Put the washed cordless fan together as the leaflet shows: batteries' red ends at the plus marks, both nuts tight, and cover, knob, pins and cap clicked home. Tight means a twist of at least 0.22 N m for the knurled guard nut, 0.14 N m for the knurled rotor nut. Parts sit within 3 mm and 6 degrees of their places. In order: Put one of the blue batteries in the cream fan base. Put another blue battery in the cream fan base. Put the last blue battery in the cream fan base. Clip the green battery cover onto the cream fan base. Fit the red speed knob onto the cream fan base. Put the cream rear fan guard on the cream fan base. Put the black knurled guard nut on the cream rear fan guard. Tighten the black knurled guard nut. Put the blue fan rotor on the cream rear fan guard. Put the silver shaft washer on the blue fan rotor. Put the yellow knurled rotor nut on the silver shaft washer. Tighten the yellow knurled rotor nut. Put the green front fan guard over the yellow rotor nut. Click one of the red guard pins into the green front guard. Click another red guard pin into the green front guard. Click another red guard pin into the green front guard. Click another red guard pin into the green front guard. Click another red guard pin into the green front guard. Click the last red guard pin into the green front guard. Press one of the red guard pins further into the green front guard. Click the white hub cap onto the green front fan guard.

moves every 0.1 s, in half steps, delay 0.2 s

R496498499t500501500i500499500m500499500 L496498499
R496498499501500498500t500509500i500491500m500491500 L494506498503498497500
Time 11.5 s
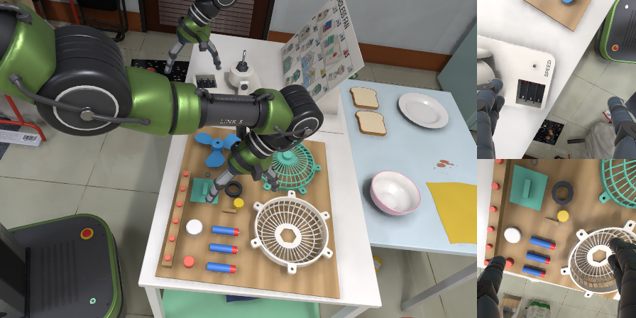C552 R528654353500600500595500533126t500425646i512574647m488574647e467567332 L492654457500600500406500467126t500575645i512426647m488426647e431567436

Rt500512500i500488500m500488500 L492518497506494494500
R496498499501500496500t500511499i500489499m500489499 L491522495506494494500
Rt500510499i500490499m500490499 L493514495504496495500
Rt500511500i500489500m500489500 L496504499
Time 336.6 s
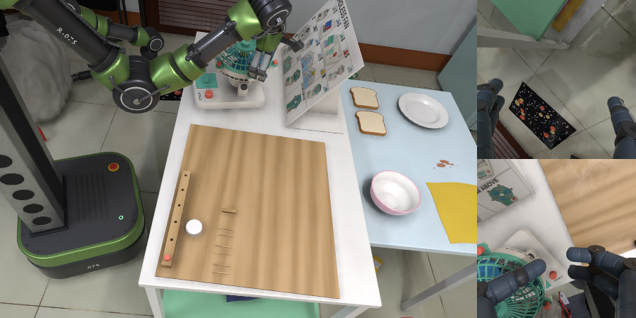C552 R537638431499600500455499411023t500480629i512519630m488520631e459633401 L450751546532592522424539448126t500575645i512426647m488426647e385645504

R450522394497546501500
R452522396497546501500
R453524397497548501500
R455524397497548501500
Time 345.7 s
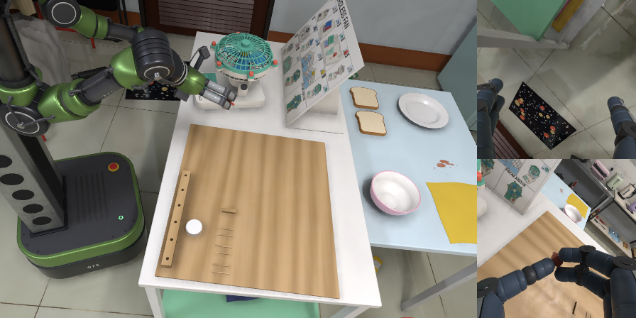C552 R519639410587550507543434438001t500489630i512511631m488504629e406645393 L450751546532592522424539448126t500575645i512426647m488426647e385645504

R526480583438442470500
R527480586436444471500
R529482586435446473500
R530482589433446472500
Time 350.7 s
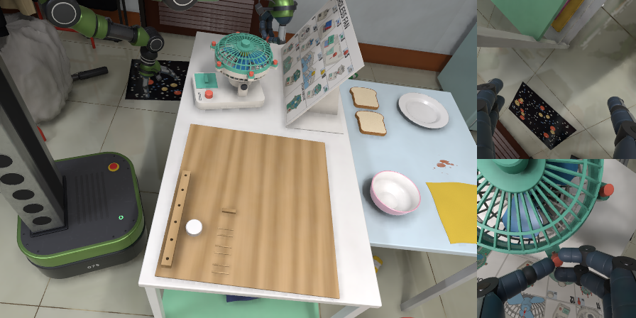C552 R548648491485598511457484589001t500489630i512511631m488504629e480589447 L450751546532592522424539448126t500575645i512426647m488426647e385645504

R499508497
hold
hold
Rt500502500i500495498
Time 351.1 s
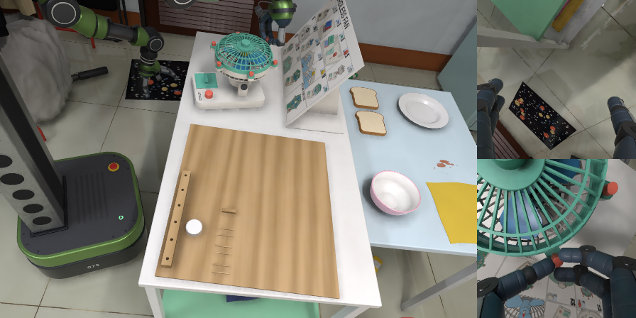C552 R548649491485598511457484589000t500490629i512511631m488503629e480588447 L450751546532592522424539448126t500575645i512426647m488426647e385645504

Rt500500501i500499500
Rt500498500i500501500m500502500
Rt500497500i500503500m500503500
Rt500495500i500504500m500505500
R497500497t500492500i500508500m500512501
Rt500484500i500515500m500520502
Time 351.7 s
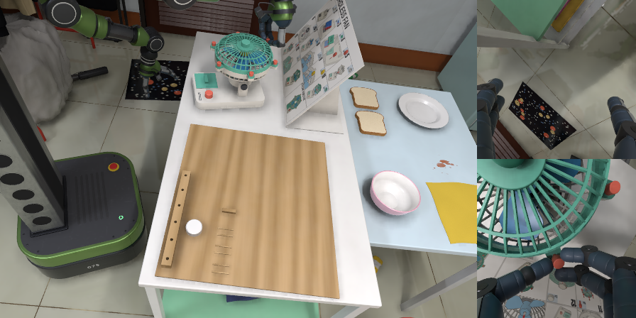C552 R548650491485598511457484589006t500487630i512514631m488506629e480588447 L450751546532592522424538448126t500575645i512426647m488426647e385645504

Rt500487500i500511500
Rt500492500m500512501
hold
hold
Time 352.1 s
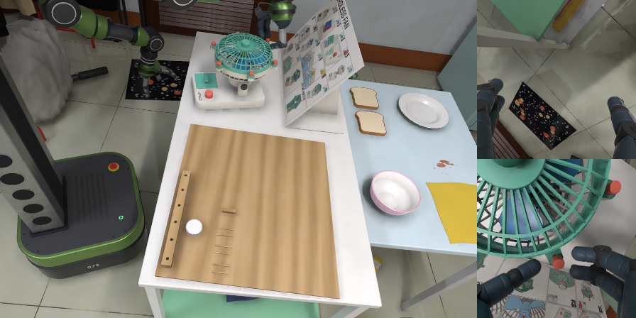C552 R548650491485598511457484589036t500472630i512526631m488525631e480589447 L450751546532592522424539448126t500575645i512426647m488426647e385645504

hold
R497496497
R497494497
R497486497
R497474497
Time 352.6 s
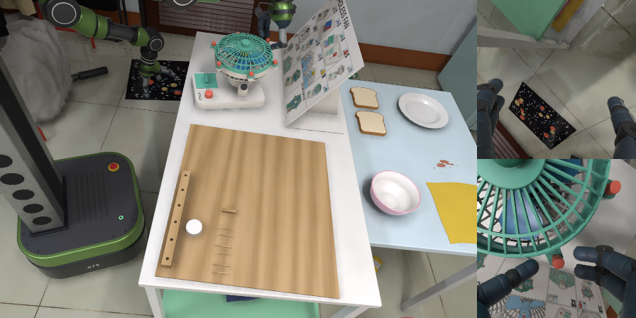C552 R548650491485598511457484589038t500472630i512527631m488527631e480589447 L450751546532592522424538448126t500575645i512426647m488426647e385645504

R500468494499500497500
R507472487494500492500
R511484481490500486500
R517492474486502480500
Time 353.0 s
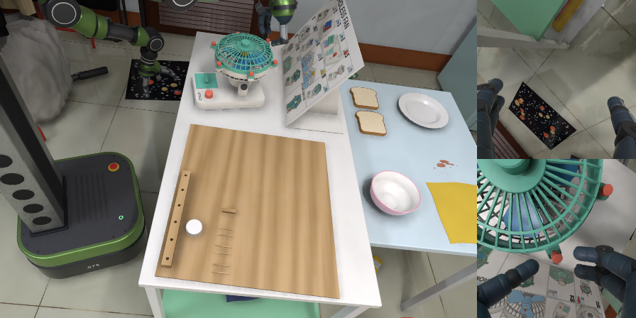C552 R549645490487599510456485589038t500472630i512527631m488527631e480590447 L450751546532592522424538448126t500575645i512426647m488426647e385645504

R519498475486502480500
R516502478489500483500
R510508484491500488500
R503512491
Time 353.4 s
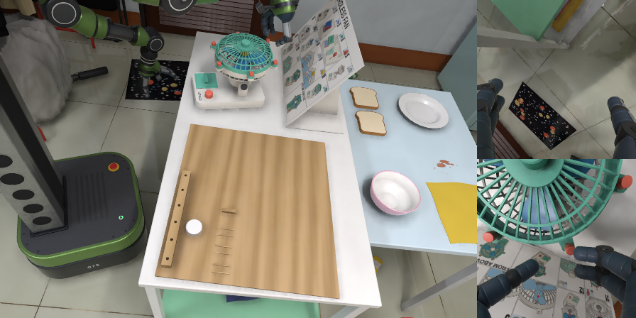C552 R552645486497600502456497590038t500472630i512527631m488527631e478593447 L450751546532592522424538448126t500575645i512426647m488426647e385645504

R499516496
R497518497
R496518499
R496520499
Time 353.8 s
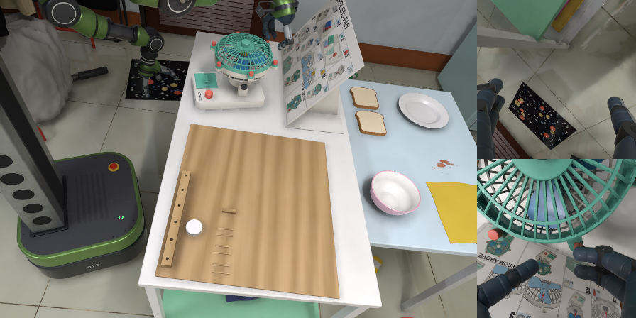C552 R553647485500600500456500590037t500472630i512525629m488527631e478593447 L450751546532592522424539448126t500575645i512426647m488426647e385645504

R496522499i500504503
R497520497i500506504
Ri500507506
Ri500508506
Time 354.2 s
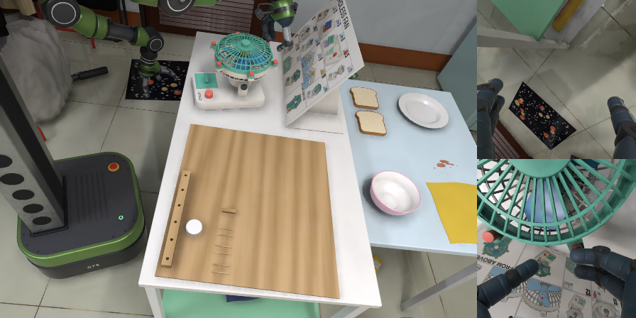C552 R553649486500600501456499590036t500472630i512523627m488527631e478593447 L450751546532592522424539448126t500575645i512426647m488426647e385645504

R497510497i500508507
Ri500509507
Ri500510507
Ri500511507
R496508499t500505500i500502505m500496500
R496494499i500498503m500495500
R496478499t500505500i500497503m500495500
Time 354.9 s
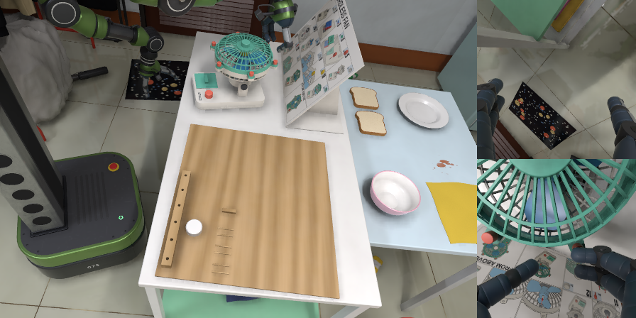C552 R553649485500600501456499590037t500472630i512524628m488527631e478593447 L450751546532592522424539448126t500575645i512426647m488426647e385645504

R494460494501498496500t500501500i500501502m500499500
R489446490505494493500t500505498i500497499m500496499
R478444484510490484500t500510495i500493497m500493497
R470446477514488479500t500502499i500498499m500498499
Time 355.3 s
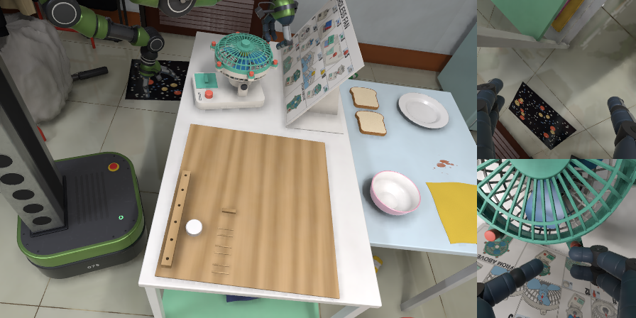C552 R553645486501600501456499590028t500477630i512522631m488522631e476596446 L450751546532592522424538448126t500575645i512426647m488426647e385645504

R456454468515484476500t500504499i500496499m500497499
R443456457514480477500t500496503i500502502m500502502
R423462441511470481500
R404468428505462487500i500502501
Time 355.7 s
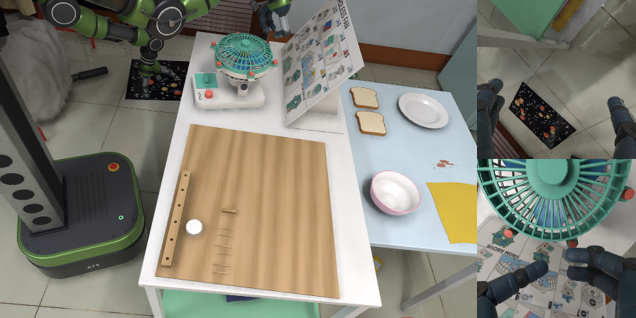C552 R548636482512599509449499586018t500483627i512517629m488518629e467613439 L450751546532592522424539448126t500575645i512426647m488426647e385645504

R391480419499456491500
R387494418495454496500
R389514419491456501500
R396530423487458508500
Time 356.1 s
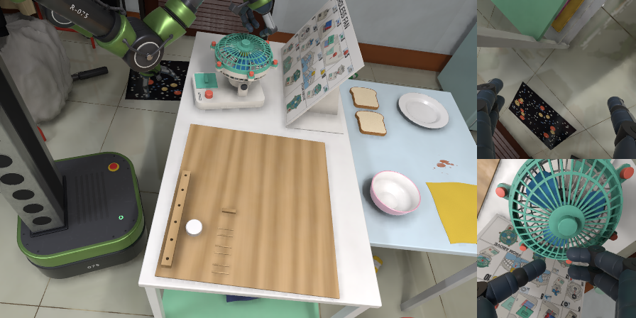C552 R532631471518597515431501573023t500479630i512519631m488520631e453629428 L450751546532592522424539448126t500575645i512426647m488426647e385645504

R411544435484464516500
R429550448482472521500
R454550467483480526500
R475544481485488524500
